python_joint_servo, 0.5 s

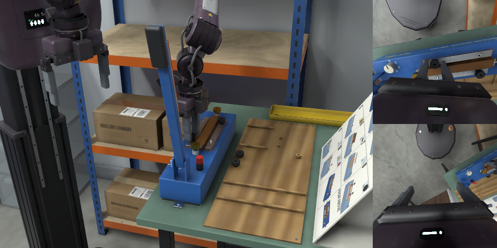R joints 151 12 -119 138 -37 31 -145, 267 -32 325, 0 0 -100, 0 100 0, 110. L joints 35 81 -73 130 -65 -29 144, 258 293 88, 0 0 -100, -22 97 0, 30. Torso joints 835. Base. Camera 1037 -448 676, -65 60 -46, 69 72 -3
right.servo_j([2.636, 0.214, -2.084, 2.417, -0.641, 0.536, -2.526])
right.gripper.move(0.110)
left.servo_j([0.618, 1.418, -1.269, 2.271, -1.126, -0.500, 2.511])
left.gripper.move(0.030)
torso.move(0.835)
base.move(0.000, 0.000, 0.000)

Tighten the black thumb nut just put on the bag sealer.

left.servo_j([0.603, 1.419, -1.253, 2.271, -1.126, -0.497, 2.802])
left.gripper.move(0.013)
